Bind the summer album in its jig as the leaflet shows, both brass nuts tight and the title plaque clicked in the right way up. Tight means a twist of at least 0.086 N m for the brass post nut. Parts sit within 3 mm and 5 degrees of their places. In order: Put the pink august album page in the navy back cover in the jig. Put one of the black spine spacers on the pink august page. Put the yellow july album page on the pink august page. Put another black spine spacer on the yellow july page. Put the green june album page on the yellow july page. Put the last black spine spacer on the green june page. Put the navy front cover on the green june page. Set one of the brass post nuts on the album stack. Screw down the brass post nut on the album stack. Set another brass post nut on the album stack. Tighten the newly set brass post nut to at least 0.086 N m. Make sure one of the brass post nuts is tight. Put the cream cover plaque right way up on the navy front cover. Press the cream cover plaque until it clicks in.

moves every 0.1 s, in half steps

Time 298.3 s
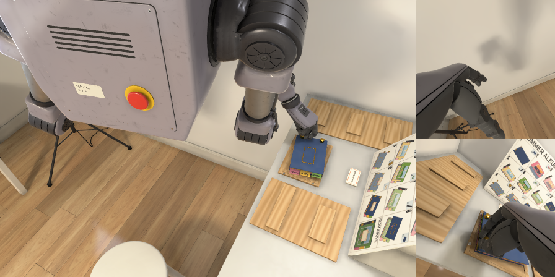C546 R578708454500600500579500439004t516539623i521553623m505561625r488543556l472541550e524637399 L408681517500600500471500404096t515512623i526395624m505394625r484394622l460398603e387638414

R502500498500568500500
R502500498498566500500
R502502498498568502500
R502502498500564502500
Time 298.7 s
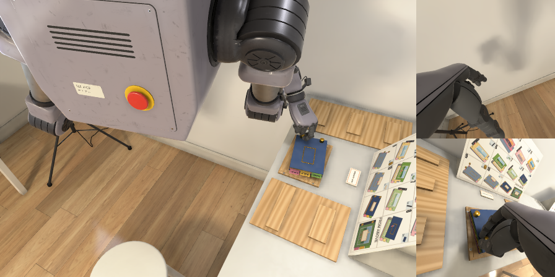C546 R578708454500600500540500408004t515539623i521553623m505561625r488543556l472541550e532630411 L408681517500600500471500404096t515512623i526395624m505394625r484394622l460398603e387638414

R502500498500550500500
R498500498500532500500t499507498m500492497
R494500497500516502500t500501500m500499500
R492502497t500499500i500501500m500501500
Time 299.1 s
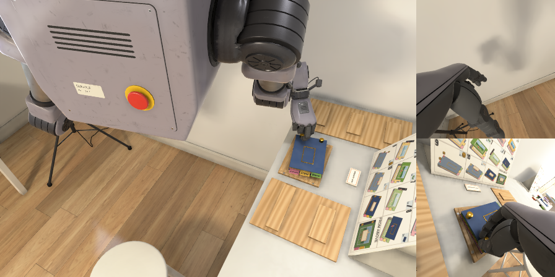C546 R578708454500600500515500401005t515538624i521553623m505562625r488543556l472541550e536626416 L408681517500600500471500404096t515512623i526395624m505394625r484394622l460398603e387638414

R494502497
R496502499500492500500i500502500m500501499
R498500500500472500500t500499499i500502500
R498502500500446500500t500497500i500504501m500503500
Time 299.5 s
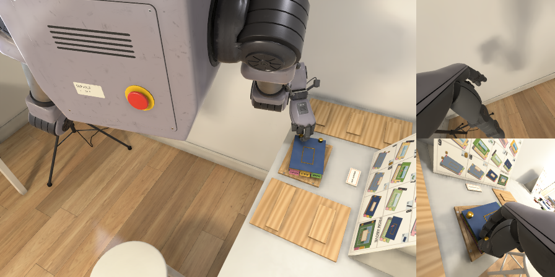C546 R577708453500600500523500403007t516536624i521554623m505563625r488543556l472541550e534628414 L408681517500600500471500404096t515512623i526395624m505394625r484394622l460398603e387638414

R498502500500420500500i500503500
R498502498500402500500t500497500i500502500m500502500
R498500498500398500500t500499500m500499500
R498500498502396498500
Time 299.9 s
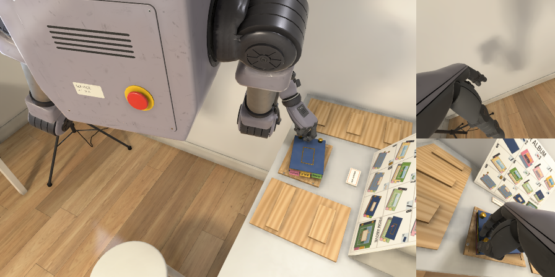C546 R577708453499600500571500430013t516533624i521557623m505566625r488543556l472541550e524637399 L408681517500600500471500404096t515512623i526395624m505394625r484394622l460398603e387638414

R498500498502394498500
R498500498502396500500
R500498500502396500500
R502498498502396500500
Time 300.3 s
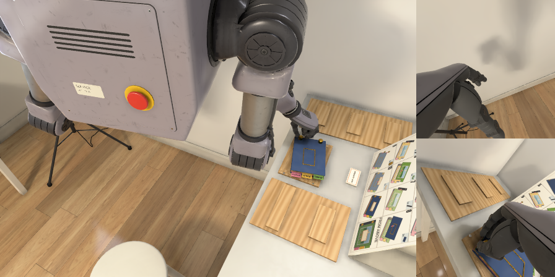C546 R576708453499600499600501509013t516533624i521557623m505564625r488543556l472541550e519643378 L408681517500600500471500404096t515512623i526395624m505394625r484394622l460398603e387638414

R501500496502396500500t499501500
R502500498502394500500
R502498498502394500500
R502498498502394500500
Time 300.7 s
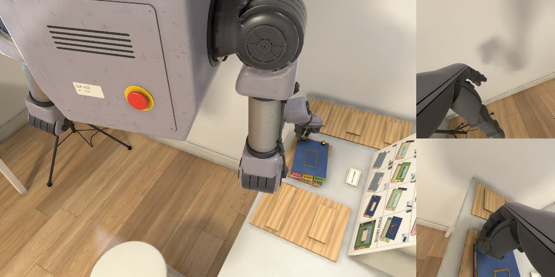C546 R576708453500600499572501569012t515534624i521557623m505564625r488543556l472541550e525644363 L408681517500600500471500404096t515512623i526395624m505394625r484394622l460398603e387638414

R502498500502396502500
R502498502502396502500
R504496501502394502500
R504496501502392502500
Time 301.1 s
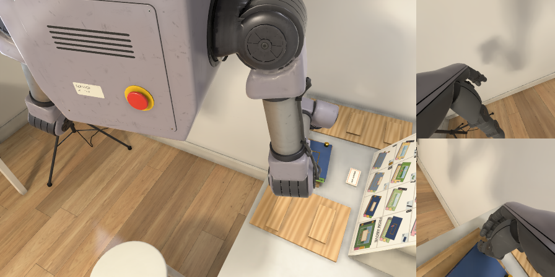C546 R576708452501600499494501600012t515534624i521557623m505564625r488543556l472541550e542641360 L408681517500600500471500404096t515512623i526395624m505394625r484394622l460398603e387638414

R504496501500396502500
R502498502500396502500
R502498502501396504500
R502498502501396504500
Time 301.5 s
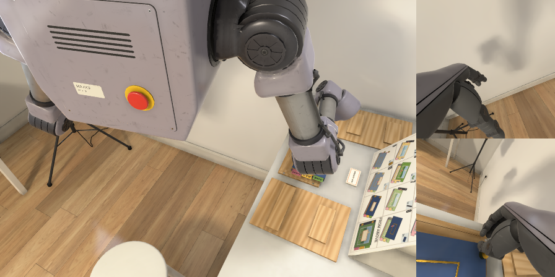C546 R577708452501600500427501568011t515534624i521557623m505564625r488543556l472541550e555636373 L408681517500600500471500404096t515512623i526395624m505394625r484394622l460398603e387638414

R505498503500394502500t500499500
R503498504498394502500
R498498502498396500500
R498496502498404500500t499498501i500504502m500498500r500498510l501497509
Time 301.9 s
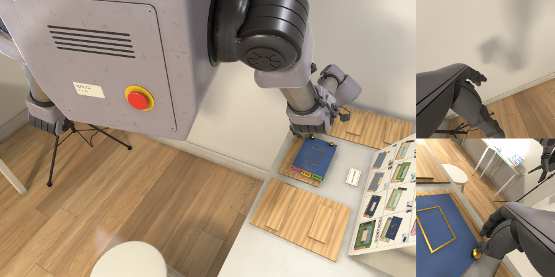C546 R578708452501600501400501497012t516534623i521557623m505564625r488543556l472541550e556629399 L408681517500600500471500404096t515512623i526395624m505394625r484394622l460398603e387638414

R498496502498424500500t500499500i501506502m500499500
R500496502498448500500t500505499i500503501m500497499r500498507l501498506
R500498500498474500500t501513496i500496499m500494498r500500499l500501499
R500498500498492500500t500498501i500501501m500500501r500500501l500500501
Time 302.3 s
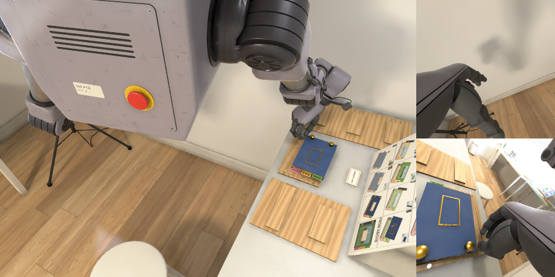C546 R577708453500600501409500458008t515538623i522561624m505561624r489540564l473538558e554622413 L408681517500600500471500404096t515512623i526395624m505394625r484394622l460398603e387638414

Rt500495502m500502501
Rt500498501i500501500m500500501r500500501l500500501
Rt500499501i500498500r500500501l500500501
Rt500504500i500495500m500495500
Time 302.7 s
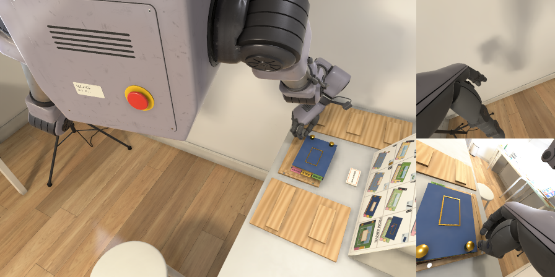C546 R577708453500600500409500458011t516536624i522561625m505561625r489540565l473538559e554621413 L408681517500600500471500404096t515512623i526395624m505394625r484394622l460398603e387638414

Rm500495500
Rt500504500i500495500m500495500
Rt500504500i500495500m500495500
Ri500495500m500495500
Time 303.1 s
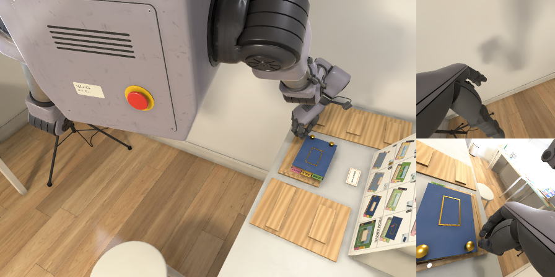C546 R577708453500600500409500458001t516539624i521556625m505555625r489540566l473538560e554621413 L408681517500600500471500404096t515512623i526395624m505394625r484394622l460398603e387638414

Rt499504500i500495500m500496500
Rt500505499i500497499m500497499l500500499
Rt501512496i499493497m500495497r500500497l500500498
Rt502515494i499491496m500493496l500500497
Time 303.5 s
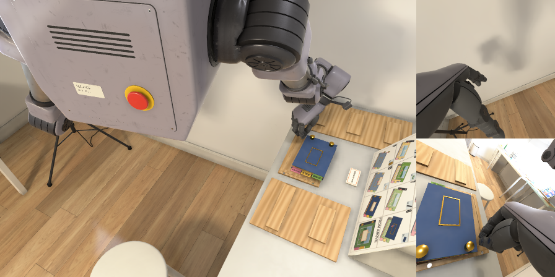C546 R577708453500600500409500458000t515542624i521552625m505551625r489540565l473538559e554621413 L408681517500600500471500404096t515512623i526395624m505394625r484394622l460398603e387638414

Rt501505498i500496499m500498499r500500497
Rt501503499i500497499m500499500r500500497l500500498
Rt501502499i500498499m500500501
Rt500497500i500503500m500505501r500500501l500500501
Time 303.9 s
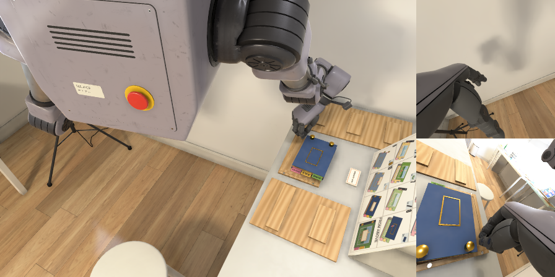C546 R577708453500600500409500458000t515542624i521553625m505550625r489540561l473538556e554621413 L408681517500600500471500404096t515512623i526395624m505394625r484394622l460398603e387638414

Rt500490500i501509500m500511500r500500504l500500503
Rt500488500i501512500m500513500r500500505
Ri501509500m500510500l500500502
hold
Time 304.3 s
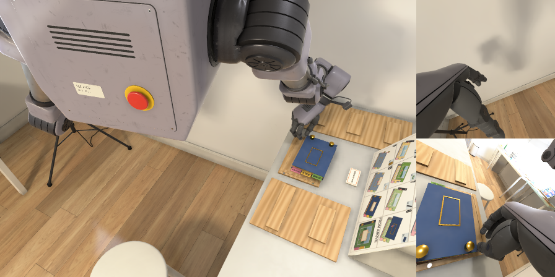C546 R577708453500600500409500458018t515531624i522564625m505563625r489540566l473538559e554621413 L408681517500600500471500404096t515512623i526395624m505394625r484394622l460398603e387638414

hold
hold
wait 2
R500488500t500496500i500503500m500503500
R500474500t500493500i501507500m500506500
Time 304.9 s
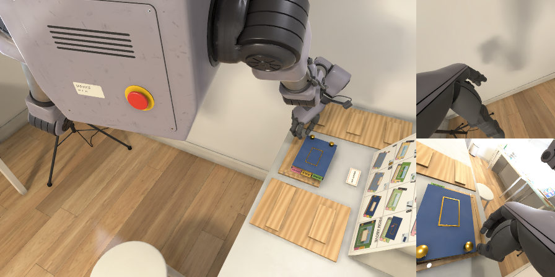C546 R577706453500600500409500458022t515528624i522566625m505566625r489540566l473538559e554622412 L408681517500600500471500404096t515512623i526395624m505394625r484394622l460398603e387638414

R501458496500506500500t500490500i501510500m500509500
R503450492500512500500t500490500i501509500m500509500
R504466485500522500500
R507486479500532500500i500503500
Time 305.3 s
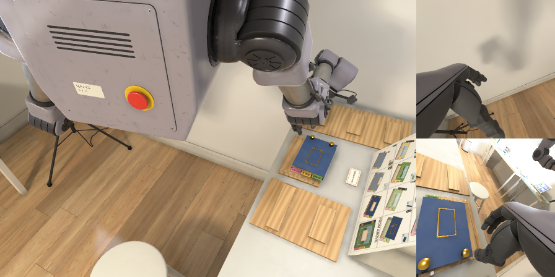C546 R578698451501600500406501466042t515518624i523575625m505575625r489540566l473538559e555628401 L408681517500600500471500404096t515512623i526395624m505394625r484394622l460398603e387638414

R507500477500536500500
R507502477500536500500m500501500
R507502477500536502500
R509500477500536502500
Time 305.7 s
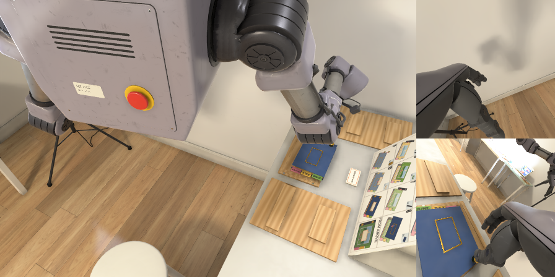C546 R580698445500600500400500496044t515517624i523576625m505576625r489540566l473538559e559632389 L408681517500600500471500404096t515512623i526395624m505394625r484394622l460398603e387638414

R509500477500534500500
R507502477500534500500
R507502477500534502500
R507500477502536502500
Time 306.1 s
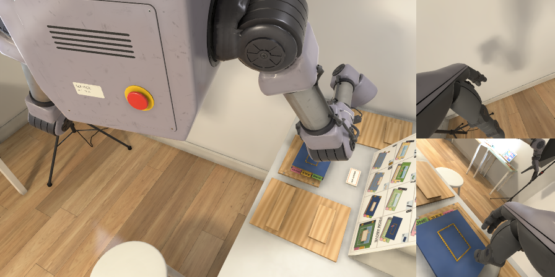C546 R581698441500600500402500521044t515517624i523576625m505577625r489540566l473538559e563632376 L408681517500600500471500404096t515512623i526395624m505394625r484394622l460398603e387638414

R509500477502536500500
R507502475500536500500
R507502477500536500500
R507500477500534500500
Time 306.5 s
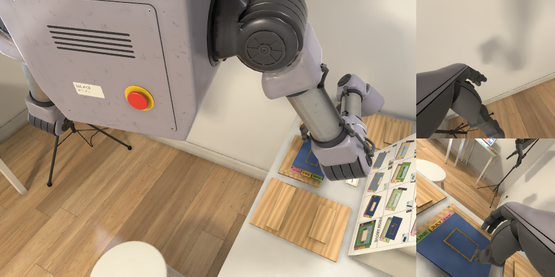C546 R583699436500600499411501546044t515517624i523576625m505577625r489540566l473538559e566631362 L408681517500600500471500404096t515512623i526395624m505394625r484394622l460398603e387638414

R507500479502530500500
R506500483502526500500
R504502487500520500500
R501502492500514502500
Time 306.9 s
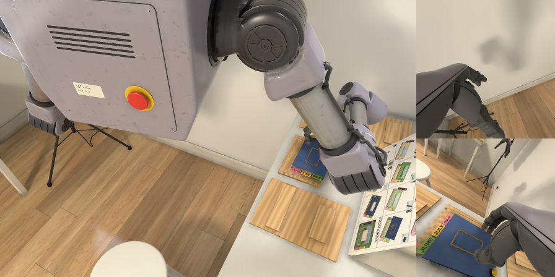C546 R584699432500600500421500561044t515517624i523576625m505577625r489540566l473538559e568629352 L408681517500600500471500404096t515512623i526395624m505394625r484394622l460398603e387638414

R501500496
R502500498500502500500
hold
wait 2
Rt500497501i500504501m500495498
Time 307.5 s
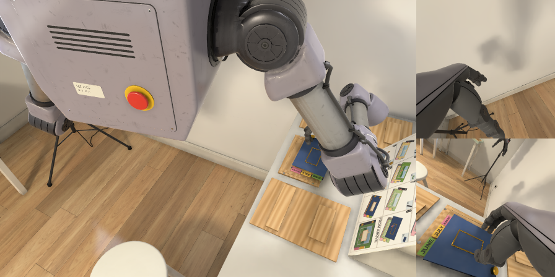C546 R584699432500600500422500563044t515517624i523576625m505577625r489540566l473538559e569628351 L408681517500600500471500404096t515512623i526395624m505394625r484394622l460398603e387638414

Rt500488502i501514502m500480487
Rt500478501i502522501m500472471
Rt500476498i502523498m500473458
Rt500482497m500487464
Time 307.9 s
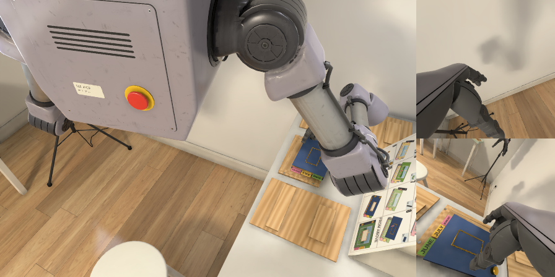C546 R584699432500600500422500563061t515497625i525598627m505548597r489540566l473538559e569628351 L408681517500600500471500404096t515512623i526395624m505394625r484394622l460398603e387638414

Rm500495482
Rm500498493
Rm500500496
hold
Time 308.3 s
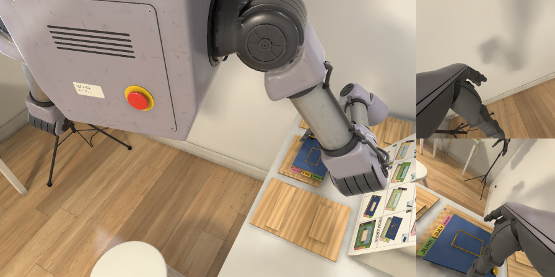C546 R584699432500600500422500563070t515488623i526602626m505543576r489540566l473538559e569628351 L408681517500600500471500404096t515512623i526395624m505394625r484394622l460398603e387638414

Rt501502501i500500499m500501498
R500502498t501505501i500496500
R500506498t500508502i499494500
R498508498t500511501i499493499
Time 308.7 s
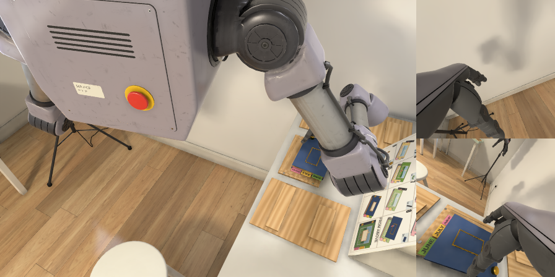C546 R584699432500600500422500563065t515490624i525596627m505544574r489540566l473538559e569628351 L408681517500600500471500404096t515512623i526395624m505394625r484394622l460398603e387638414

R498508500t500512500
R500508498t500508499i500495497
R500506498t500505496i500493493
R500506498t500507492i500491489
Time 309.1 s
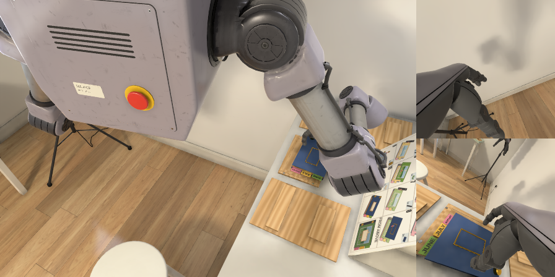C546 R584701431500600500422500563047t515504624i524587624m505544574r489540566l473538559e568629351 L408681517500600500471500404096t515512623i526395624m505394625r484394622l460398603e387638414

R498508498t500509488i499490487
R498508498t500510486i500496493
R498508498t500504494i500496495
R500506498t500504496i500497498
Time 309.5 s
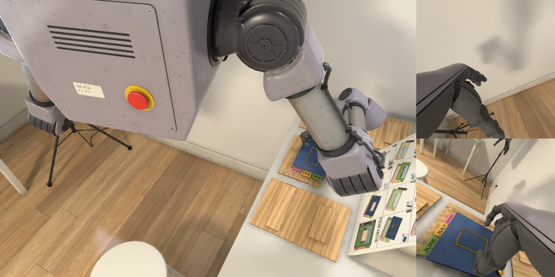C546 R583702431500600500422500563032t516514611i524578612m505544574r489540566l473538559e567629351 L408681517500600500471500404096t515512623i526395624m505394625r484394622l460398603e387638414

R500506500t500501501i500498499r500500499
R498506500t500505499i500495498m500500498r500500498l500500498
R498508498t500501498i500500499m500499500r500499500l500500501
R500508498t500501499i500497498r500499500l500500501
